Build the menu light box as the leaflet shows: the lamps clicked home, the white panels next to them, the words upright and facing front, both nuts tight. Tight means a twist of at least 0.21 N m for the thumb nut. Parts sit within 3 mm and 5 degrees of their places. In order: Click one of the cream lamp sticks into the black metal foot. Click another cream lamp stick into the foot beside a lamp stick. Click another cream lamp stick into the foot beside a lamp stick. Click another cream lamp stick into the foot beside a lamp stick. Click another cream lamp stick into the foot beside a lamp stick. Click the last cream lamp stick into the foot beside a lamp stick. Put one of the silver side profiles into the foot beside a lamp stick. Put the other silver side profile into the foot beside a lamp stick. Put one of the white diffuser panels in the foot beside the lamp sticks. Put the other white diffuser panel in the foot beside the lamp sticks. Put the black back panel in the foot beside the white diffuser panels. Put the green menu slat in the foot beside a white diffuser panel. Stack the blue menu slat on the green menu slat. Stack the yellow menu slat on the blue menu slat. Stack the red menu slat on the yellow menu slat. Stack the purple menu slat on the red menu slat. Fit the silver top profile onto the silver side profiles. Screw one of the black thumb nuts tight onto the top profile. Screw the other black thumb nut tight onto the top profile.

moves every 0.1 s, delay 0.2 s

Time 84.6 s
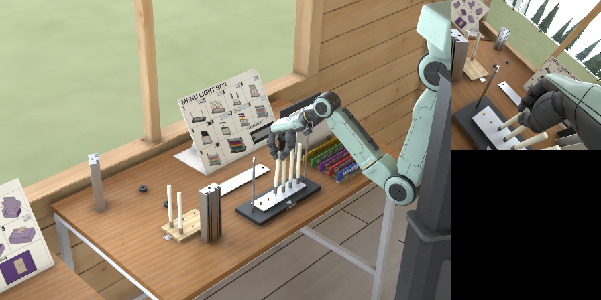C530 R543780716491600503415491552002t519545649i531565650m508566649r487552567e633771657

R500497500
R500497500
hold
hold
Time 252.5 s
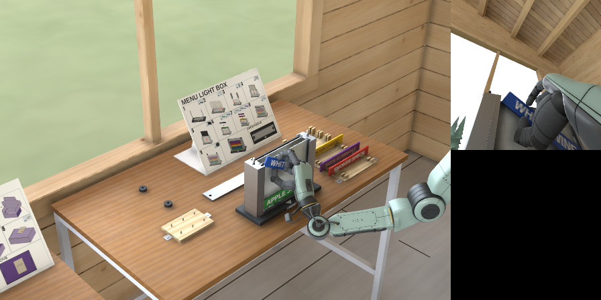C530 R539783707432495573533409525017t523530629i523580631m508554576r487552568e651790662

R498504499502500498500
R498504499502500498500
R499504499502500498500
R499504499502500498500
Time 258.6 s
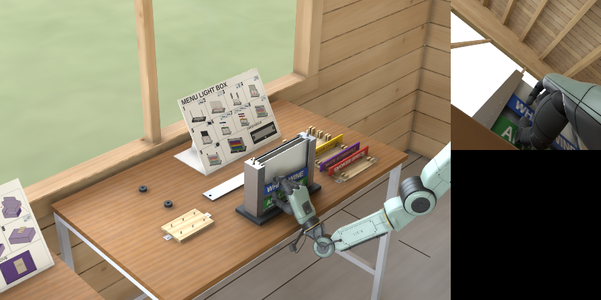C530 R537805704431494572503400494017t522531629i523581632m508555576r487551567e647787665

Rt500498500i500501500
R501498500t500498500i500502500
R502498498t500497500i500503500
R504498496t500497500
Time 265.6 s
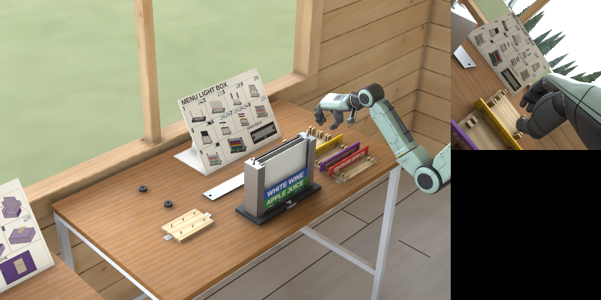C530 R593792790496595531423477559025t520535648i531579650m508578649r487548580e668788703

R501534515488506504500
R501529509492505503500
R500521504496503502500
R500514501499502501500
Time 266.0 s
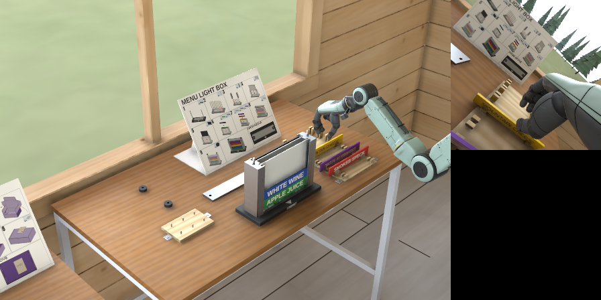C530 R593807798493599510430488570025t520535648i531579650m508578649r487548580e668785709

R500507499
R500502499
hold
R500500500
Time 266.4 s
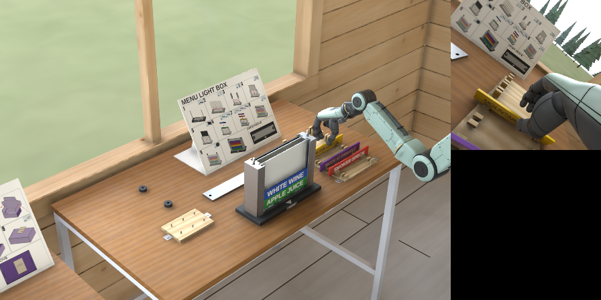C530 R593813799492599508432489572025t520535648i531579650m508578649r487548580e669786709

R500502500t500501500i500499500m500499500
R499507500t500504500i500496500m500496500
R499513500
R500514500500500501500t500504500i500496500m500496500
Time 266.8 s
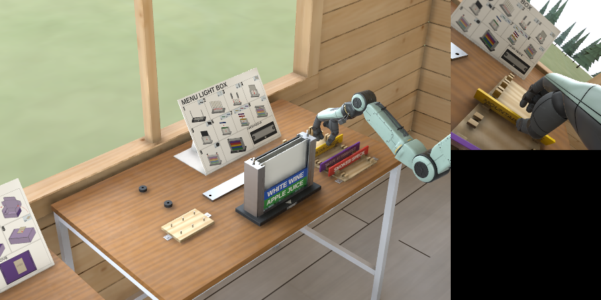C530 R593815799492599508432489572020t520537648i531576650m508575650r487548580e669786708

R500513500t500503500i500496500m500496500
R501508500t500503500i500496500m500496500
R500503499t499503500i500496500m500496500
R500502499t499503500i500496500m500496500
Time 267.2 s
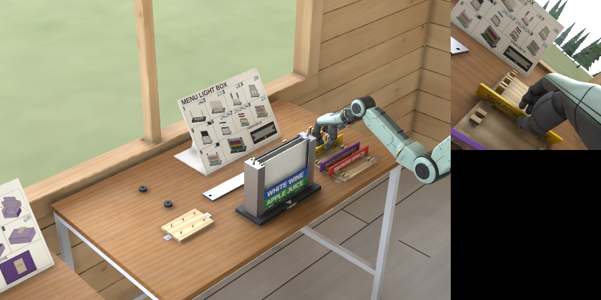C530 R593819799491599508432488572012t520540648i531572650m508571650r487548580e670787707

R500502500t500504500i500496500m500495500
R500502500t500504500i500495500m500495500
R500502500t500501500i500495500m500498500
Rt500499500i500495500m500501500
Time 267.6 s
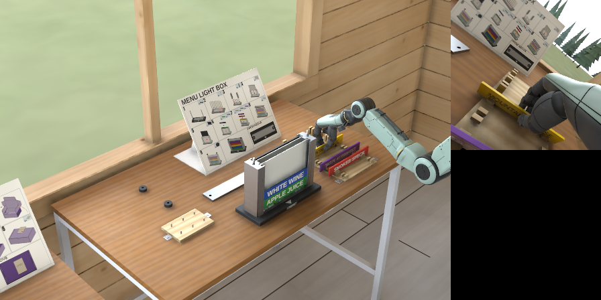C530 R592820799491599508432488572004t519544649i531567650m508566650r487548580e670787707

Rt501504499i499499499m500498499r500500499
Rt501510497i499498498m500495498r500500497
Rt502515495i498496497m500493497r500500496
Rt501513496i499494498r500500496
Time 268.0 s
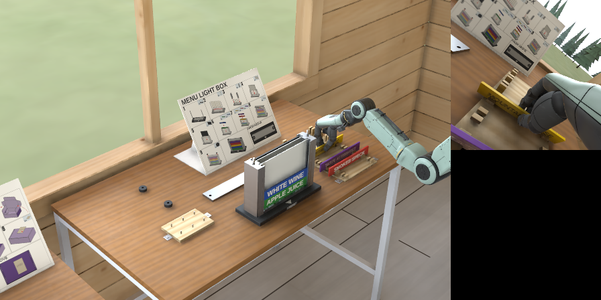C530 R592821799491599508432488572003t519544649i531566650m508566650r487549579e670787707

Rm499494497r500500497
Rr500500497
Rr500500497
Rr500501497
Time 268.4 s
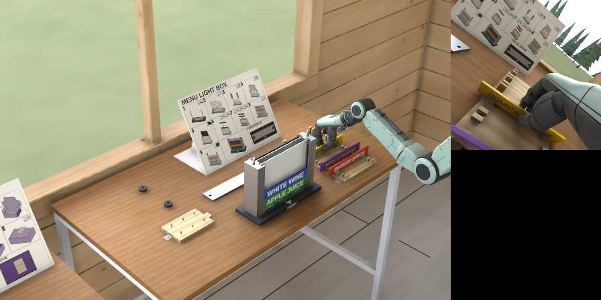C530 R593821799491599508432488572001t519545648i531565650m508565650r487549574e670787707

Rr500501497
hold
R500498500r500501497
R500491500
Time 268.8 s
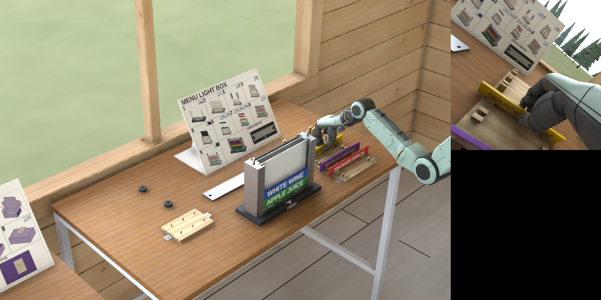C530 R592821799491599508432488572001t519545648i531565650m508565650r487550570e670787707

R500483500
R500479499r500501499
R497476497
R492472491
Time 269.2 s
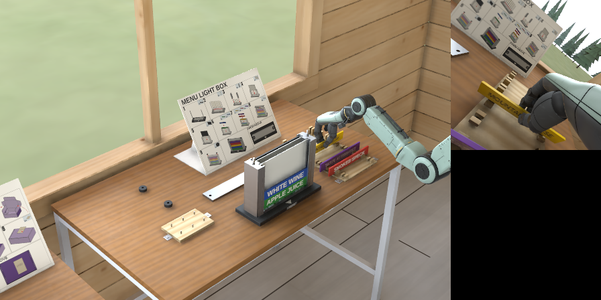C530 R592813798491599509432488572001t519545648i531565650m508565650r486551568e669787708

R486467484
R481464478500499499500
R478462475
R477462472499499500500
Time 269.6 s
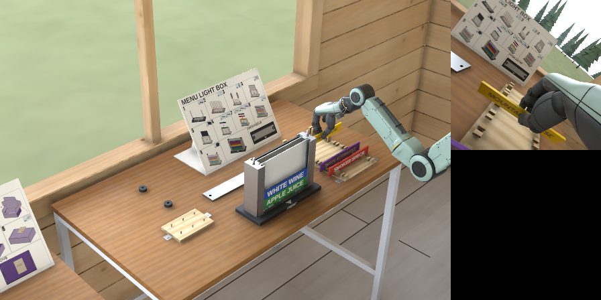C530 R587801792492599509432488572001t519545648i531565650m508565650r486551568e665785708

R477464470
R477466469
R478466467
R478467465
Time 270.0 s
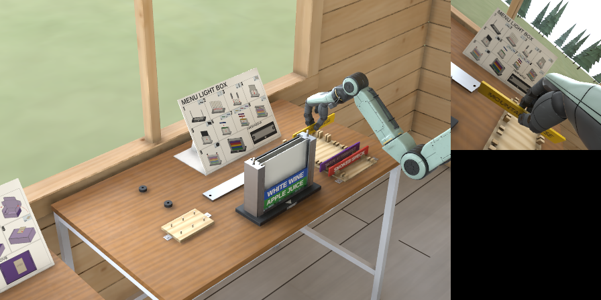C530 R577785779491599508431488571001t519545648i531565650m508565650r486551568e656781707

R478469465
R479471463
R480472462
R480474460
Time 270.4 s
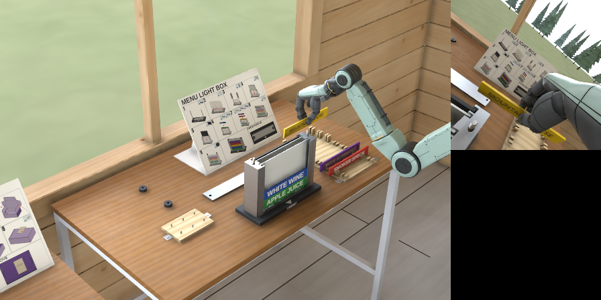C530 R567771763491599508431488571001t519545648i531565650m508565650r486551568e647777703

R480476458
R481479457
R481481456
R482484454
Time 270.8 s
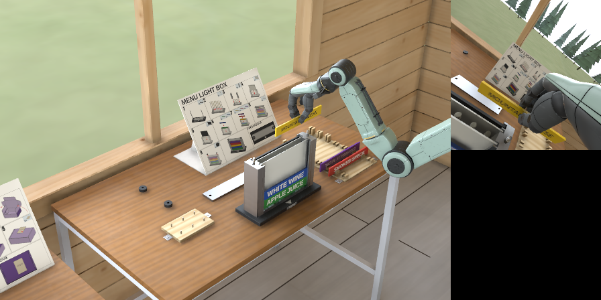C530 R558759743491599508431488571001t519545648i531565650m508565650r486551568e637773696

R483489453500501499500
R484497454
R486505457
R490515468
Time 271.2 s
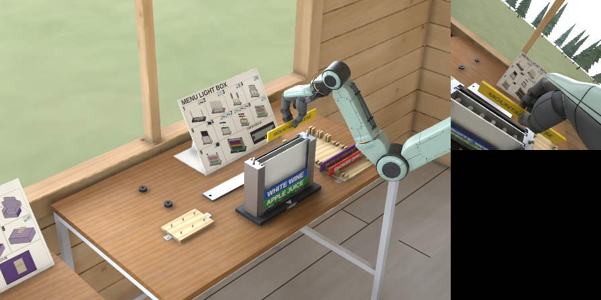C530 R551756725492599509432488572001t519545648i531565650m508565650r486551568e630770685

R494521479
R497522490
R499518497
R500510499
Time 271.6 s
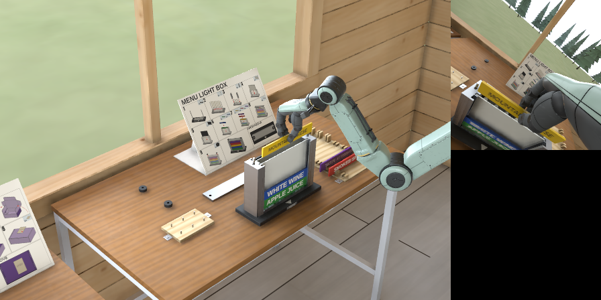C530 R548764714492599509432489572001t519545648i531565650m508565650r486551568e632774678

hold
hold
hold
R500501501498500500500
R499503502497499499500
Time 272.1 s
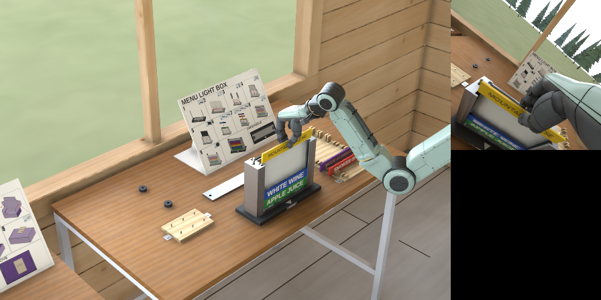C530 R548767714492599508432489572001t519545648i531565650m508565650r486551568e634776678

R499504501
R500504500
R501505500
R501506500
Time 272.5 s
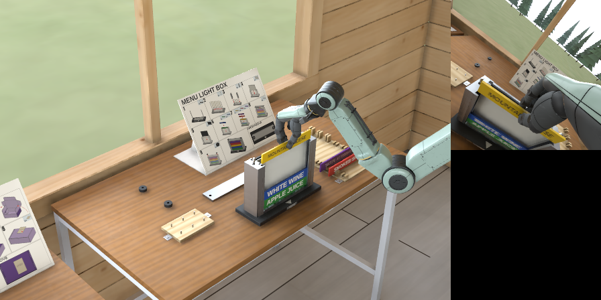C530 R548768715493600506431491572001t519545648i531565650m508565650r486551568e634776679

R500506500
R500506500
R500504500
hold
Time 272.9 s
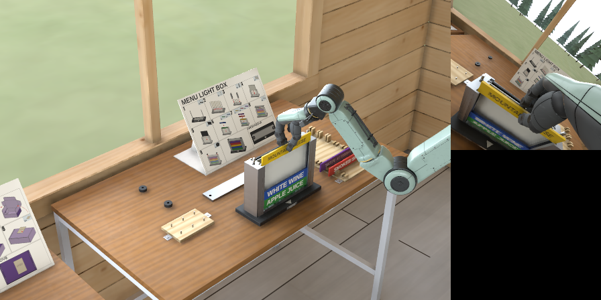C530 R548771715493600506431491572001t519545648i531565650m508565650r486551568e635777679

hold
R500500500504500504500t501509497i499496498m500495498
R501502500508500509500t500503499i500499499m500498499
R502504499511500512500t500499500i500501500m500501500
